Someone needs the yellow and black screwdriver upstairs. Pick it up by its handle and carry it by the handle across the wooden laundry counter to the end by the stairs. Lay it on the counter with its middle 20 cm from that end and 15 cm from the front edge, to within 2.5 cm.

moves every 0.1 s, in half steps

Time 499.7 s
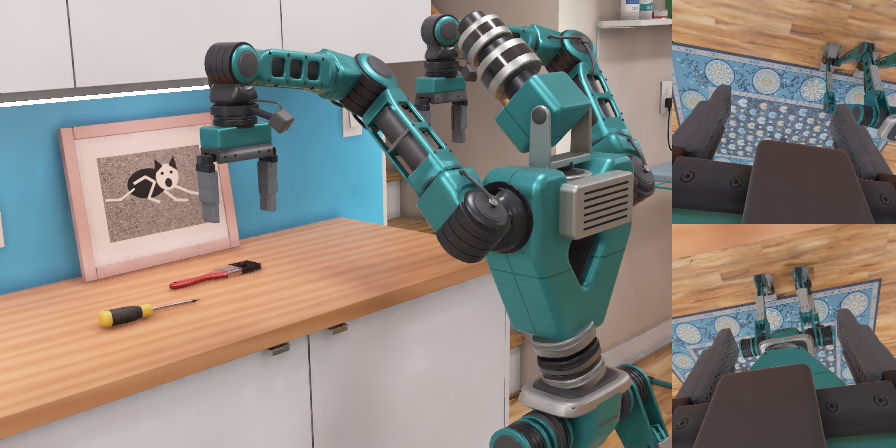C513 R550564690500600500572500569094e617524715 L464572573500600500572500570094e512530628

L500500500500500500474
L487506512500510503500
L467516532499524506500
L451524548498534507500
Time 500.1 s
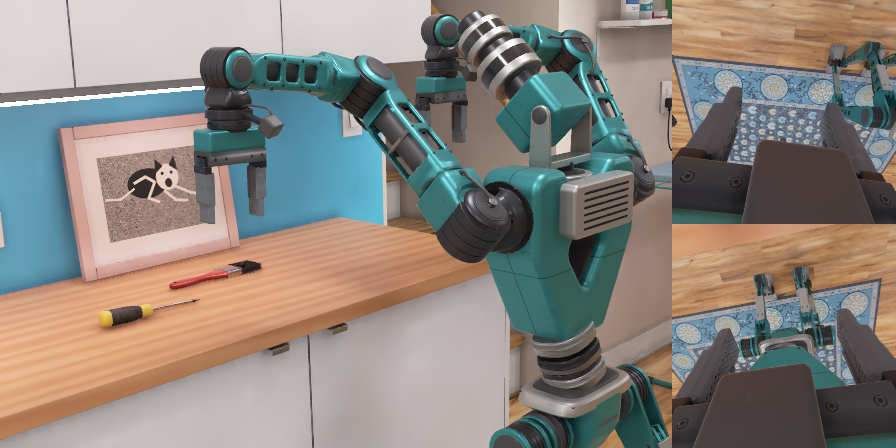C513 R550564690500600500572500569094e617524715 L459574578497600499580503560070e512530629

L444528556496538508500
L442530560499538508500e499514516
L442530560499536508500e498512511
L441530558499536508500
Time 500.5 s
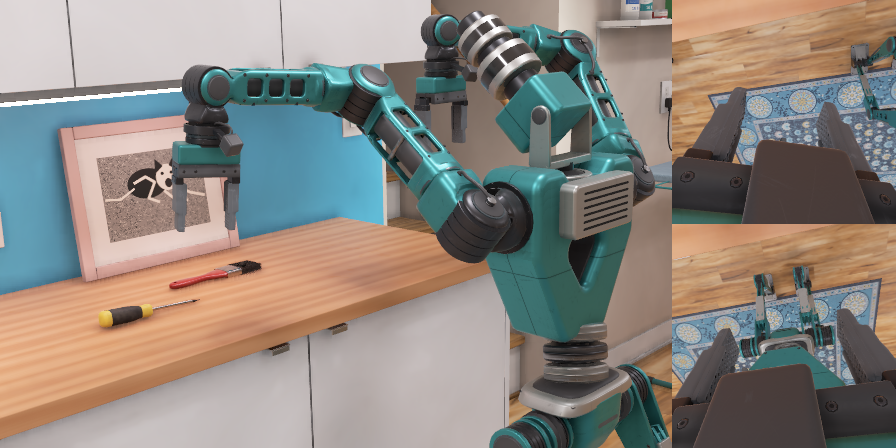C513 R550564690500600500572500569094e617524715 L446581591491600499593509535068e511534633

L443528557499536508500
L443528557497536510500
L442528560497536510500
L442528560499536508500
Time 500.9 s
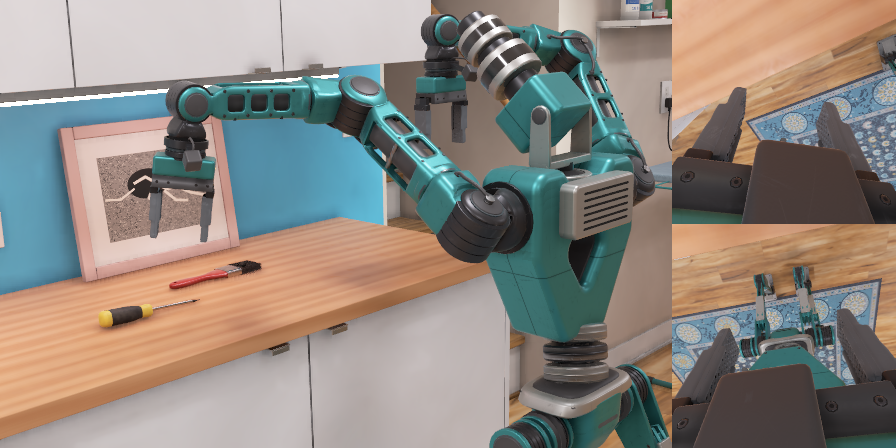C513 R550564690500600500572500569094e617524715 L435587602485599500598515511068e508539635

L443530557499536508500
L443530557499536508500e476518495
L442528560499536508500e476518491
L444530559499536508500
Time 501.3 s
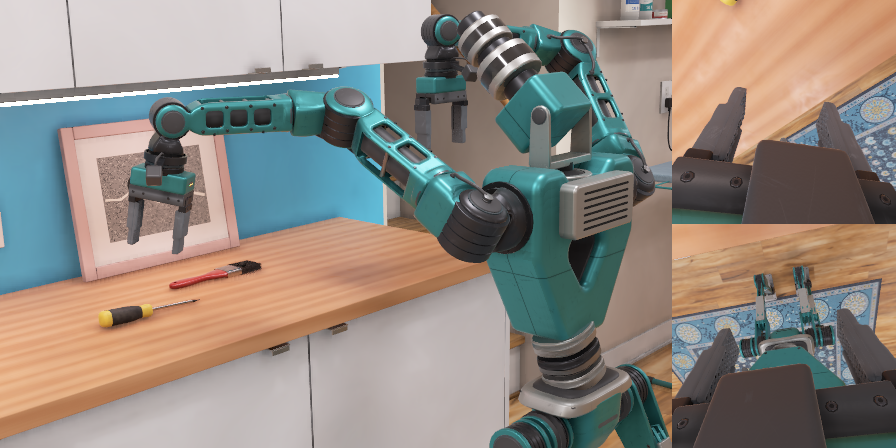C513 R550564690500600500572500569094e617524715 L422593615480598504596520483068e503543634

L443532557497536510500
L444534556497536510500
L446538558499536508500
L448542554499536508500
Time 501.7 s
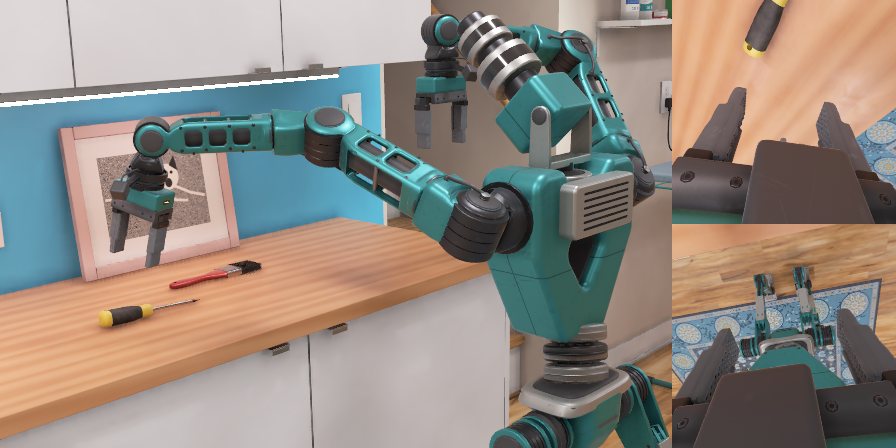C513 R550564690500600500572500569094e617524715 L409601628476597508586525456068e496551631

L452548550499536508500
L462550540499536508500
L475550526499536508500
L486536515499526506500
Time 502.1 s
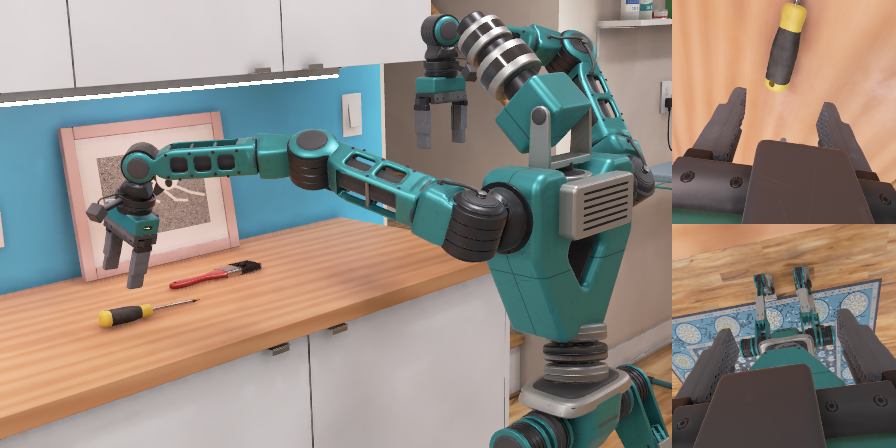C513 R550564690500600500572500569094e617524715 L401612637473595514569529434068e489560628

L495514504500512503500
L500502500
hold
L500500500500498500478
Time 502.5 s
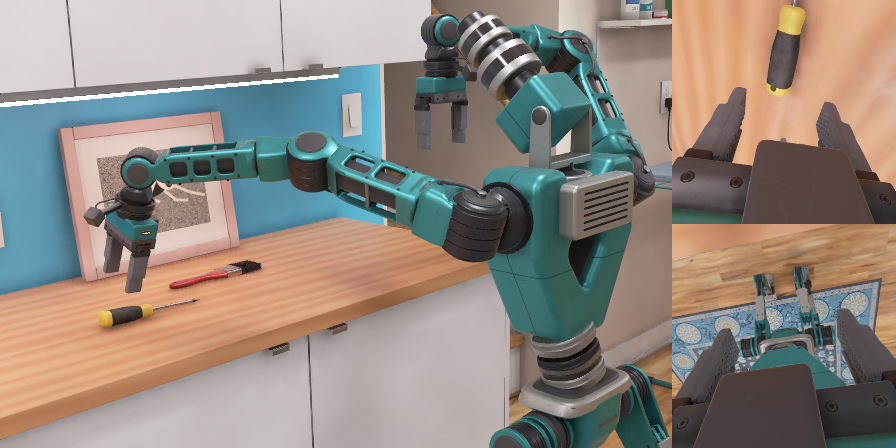C513 R550564690500600500572500569094e617524715 L400614638473595515565530430068e489561628

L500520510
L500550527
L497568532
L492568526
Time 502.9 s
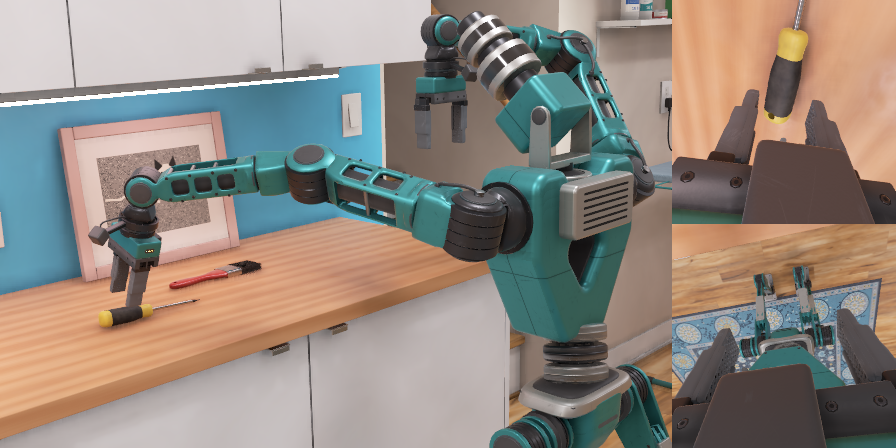C513 R550564690500600500572500570094e617524715 L400625643473595514566529431046e488566629

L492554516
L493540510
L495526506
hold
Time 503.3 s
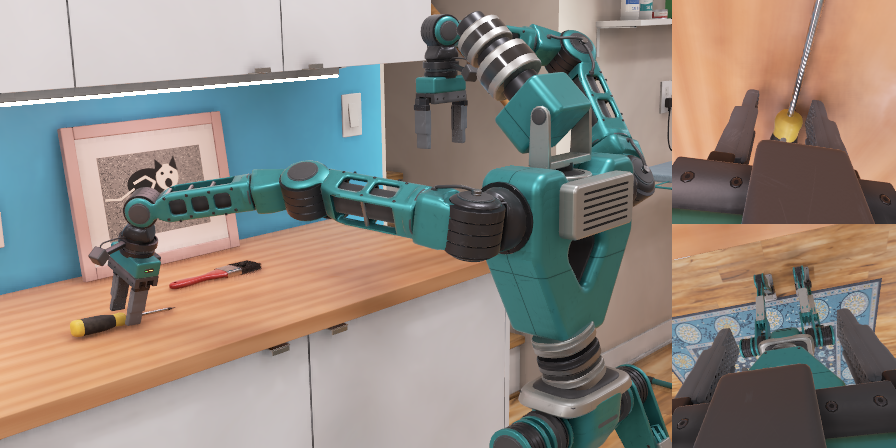C513 R550564690500600500572500569094e617524715 L398633645473595514566529431046e486573628

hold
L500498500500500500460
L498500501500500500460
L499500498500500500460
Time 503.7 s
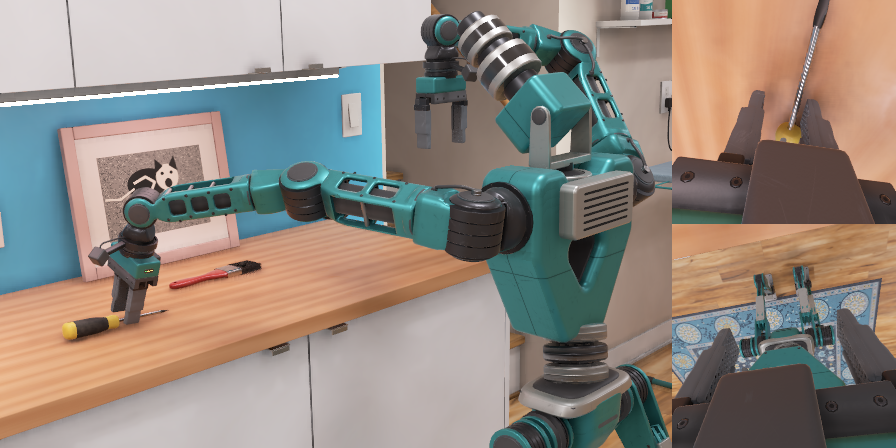C513 R550564690500600500572500569094e617524715 L398633645473595515566530431032e486574628

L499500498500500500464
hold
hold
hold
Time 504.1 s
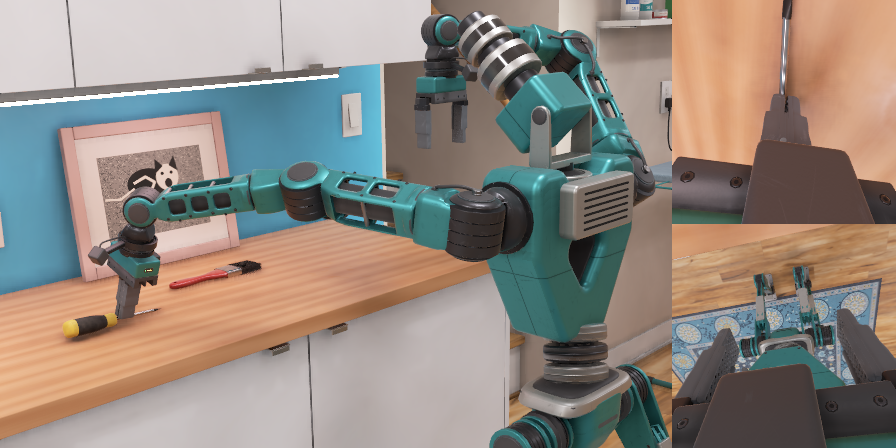C513 R550564690500600500572500569094e617524715 L398632645473595515566530431001e486573627

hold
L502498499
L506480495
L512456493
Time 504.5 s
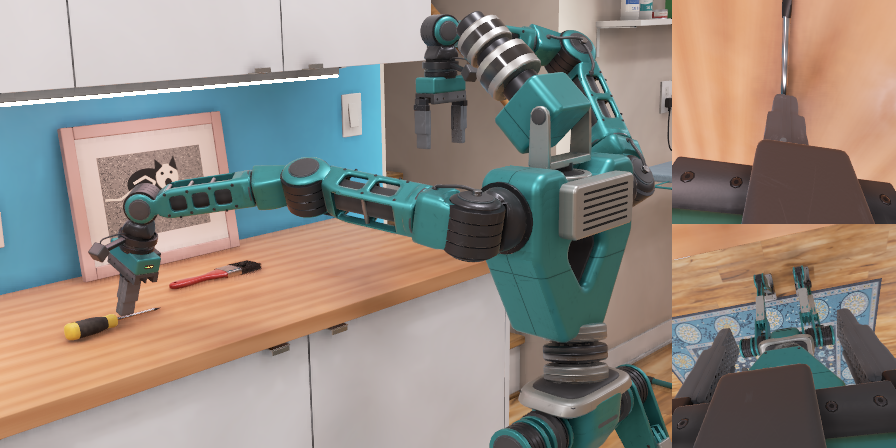C513 R550564690500600500572500569094e617524715 L399629644473595515566530431000e487572628

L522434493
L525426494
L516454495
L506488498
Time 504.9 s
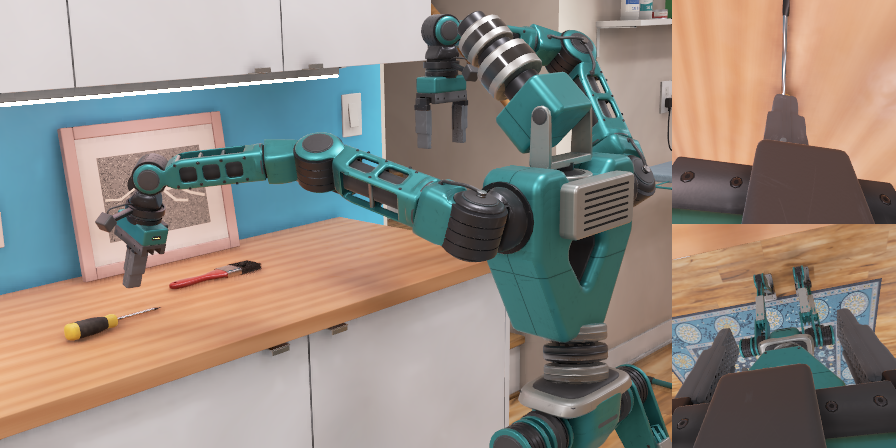C513 R550564690500600500572500569094e617524715 L403618643472595515566530431000e491562632

L500502500
hold
L498500497498498501540
L487502482492492506540
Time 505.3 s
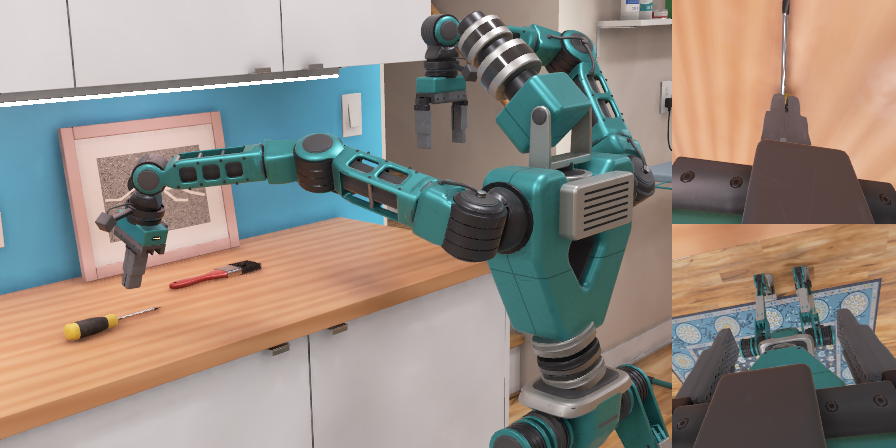C513 R550564690500600500572500569094e617524715 L402618642471595513567529431006e492562632

L473502467487486512540
L465502459483482515540
L464502457483482515540
L465502456483482515540
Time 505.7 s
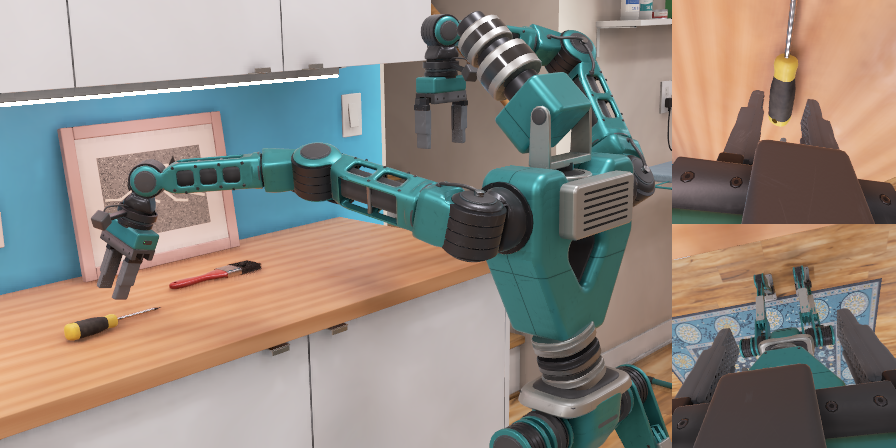C513 R550564690500600500572500569094e617524715 L395618633461592497572529437042e490566632

L468500459483482515500
L472500466483482515500
L478498474485484513500
L489498486492490509500
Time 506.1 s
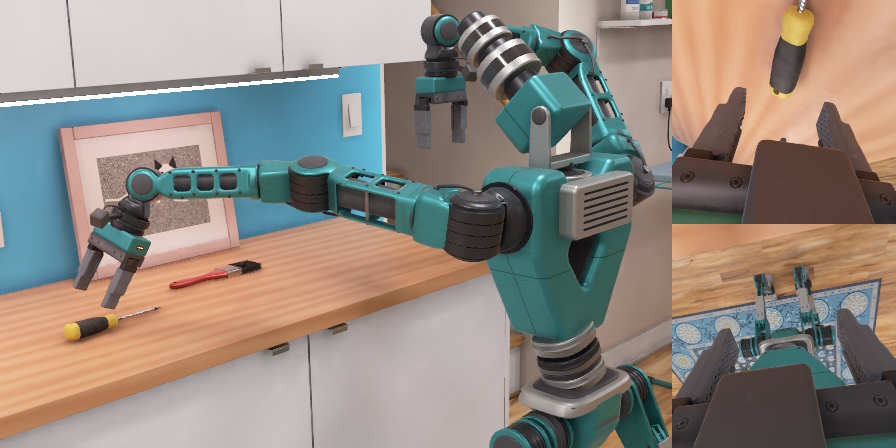C513 R550564690500600500572500569094e617524715 L390618627454587482577529443068e489571632

L496500495
hold
hold
L498524507500500500478
L492548513
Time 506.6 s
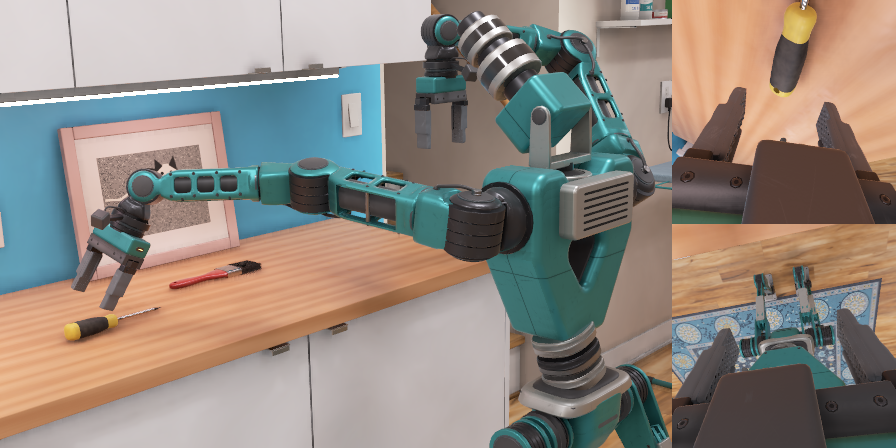C513 R550564690500600500572500569094e617524715 L389618626453586481577530444068e489573632

L488554511
L486546505
L488534501
L490526500
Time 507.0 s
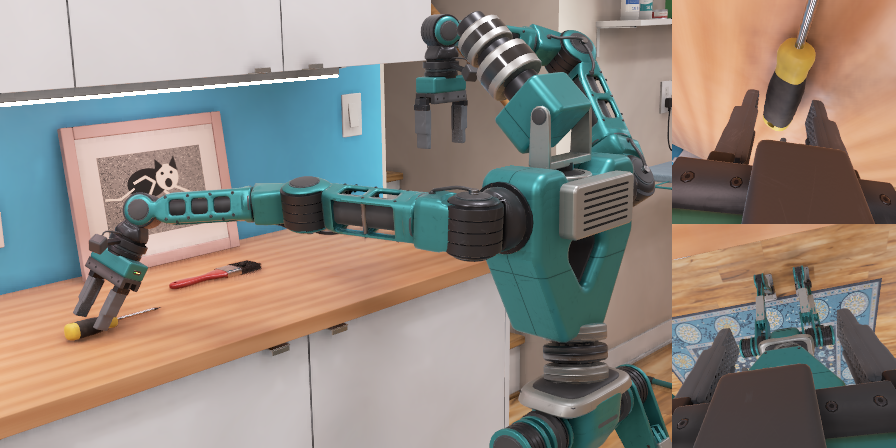C513 R550564690500600500572500569094e617524715 L387630628453586480577529444046e485580627

L494514499
hold
hold
L500500500500500500460
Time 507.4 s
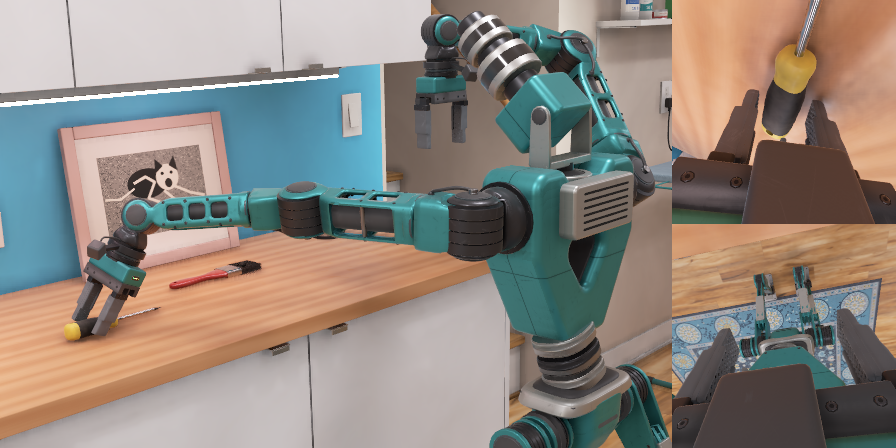C513 R550564690500600500572500569094e617524715 L386632628453586481577529444046e484581626

L500500500500500500460
L498500501500500500460
L500500500500500500465
L502498499
